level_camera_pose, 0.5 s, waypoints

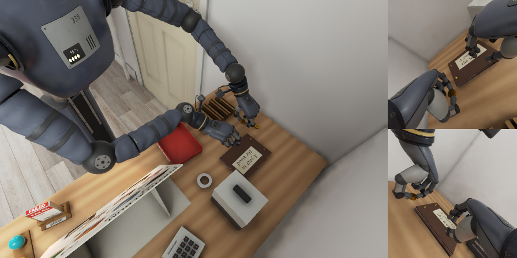R 166 671 402, 47 86 -18, 81 -50 -30, 18, tips 15 30 125, 24 63 126, 7 64 125, -10 40 66, -21 39 59. L 231 691 513, 0 100 0, -69 0 73, 8, tips 17 -31 106, 18 -63 108, 6 -44 65, -10 -42 57, -22 -41 52. Base. Camera 743, 3 82 57, 100 -3 0
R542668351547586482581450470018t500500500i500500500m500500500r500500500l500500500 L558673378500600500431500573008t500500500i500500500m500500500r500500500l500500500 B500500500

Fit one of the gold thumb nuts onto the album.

R542668350547587483581450470018m500500501l501500499 L558673378500600501431500573000t500498499i500504498m500500501 B549499471
